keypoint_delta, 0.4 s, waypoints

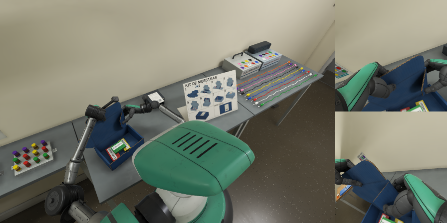R -250 790 668, -62 35 -70, -75 1 66, 32, tips 14 15 125, 21 63 126, 4 61 126, -13 64 122, -28 71 110. L -316 716 608, 11 98 19, 69 7 -72, 0, tips 16 -41 124, 22 -52 125, 4 -52 124, -12 -51 122, -28 -51 109. Base. Camera 1752, 2 73 68, 100 -3 0

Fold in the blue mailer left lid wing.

R494500498491501507507500494t501501500i500490500m500490500r500492500l500491500 L501502501499501499499501499t505460475i497522488m500509496r501507497l501502499 B500500500
